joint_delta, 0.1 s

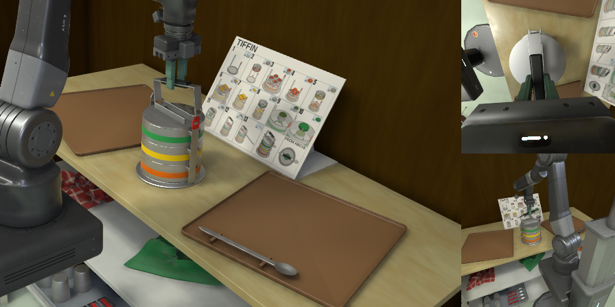R joints -16 24 91 0 65 -73, 497 59 1011, 1 0 -100, 100 -1 1, 22. Torso joints 435. Base. Camera -432 -1010 1552, 65 60 -46, 71 -70 10

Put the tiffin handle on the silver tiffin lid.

R500507512498483501514 T499 B500500500
